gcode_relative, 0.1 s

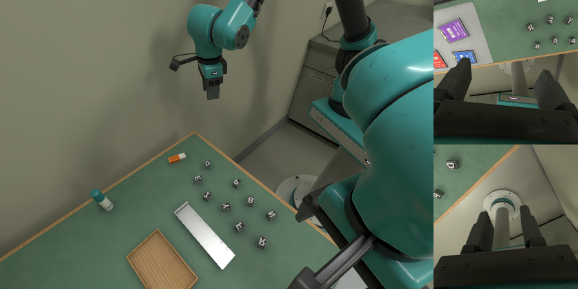R 627 -235 1014, 0 0 -100, -11 -99 0, 42. L 648 276 1099, 0 0 -100, 0 -100 0, 94. Camera 812 281 1386, -23 -61 -76, -92 38 -2

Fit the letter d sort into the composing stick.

T1 G91 G1 X7.9 Y15.0 Z-15.9 A-0.1 B0.1 C-1.5 S41.5
